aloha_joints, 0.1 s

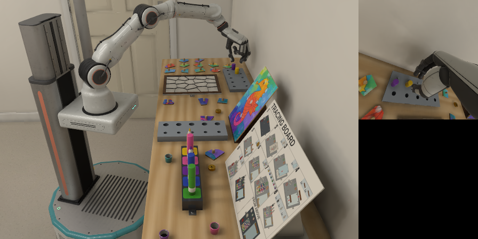R joints -52 48 54 -53 65 47, 638 575 109, 4 0 -100, 100 3 4, 29, tips 21 41 177, 33 91 178, 9 92 178, -14 57 94, -31 55 84. Torso joints 435. Base. Camera 824 -1187 766, -25 82 -52, 96 28 -2
[-0.899, 0.834, 0.947, -0.932, 1.142, 0.814, 0.21, 0.021, 0.041, 0.177, 0.033, 0.091, 0.178, 0.009, 0.092, 0.178, -0.014, 0.057, 0.094, -0.031, 0.055, 0.084, 0.435, 0.000, 0.000, 0.000]

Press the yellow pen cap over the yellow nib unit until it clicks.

[-0.899, 0.849, 0.975, -0.933, 1.083, 0.870, 0.21, 0.021, 0.041, 0.177, 0.033, 0.091, 0.178, 0.009, 0.092, 0.178, -0.014, 0.057, 0.093, -0.030, 0.055, 0.084, 0.435, 0.000, 0.000, 0.000]
